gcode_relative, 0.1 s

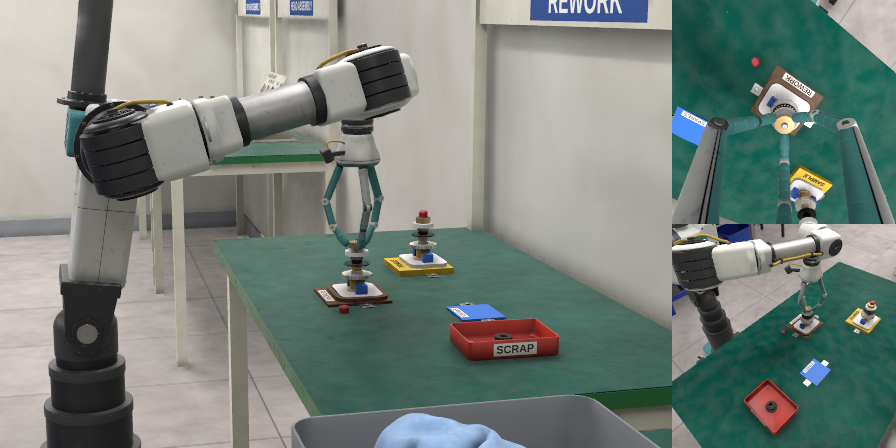R 512 185 108, 0 0 -100, -2 100 0, 28, tips 0 -19 199, 18 10 199, -17 11 199. Camera -47 -1779 533, 25 95 -19, 97 -26 0

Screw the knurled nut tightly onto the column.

G91 G1 X0.0 Y0.0 Z0.0 A0.0 B0.0 C12.6 S31.5
M100 (thumb) 0.0 -1.5 0.1
M100 (index) 2.4 0.7 0.2
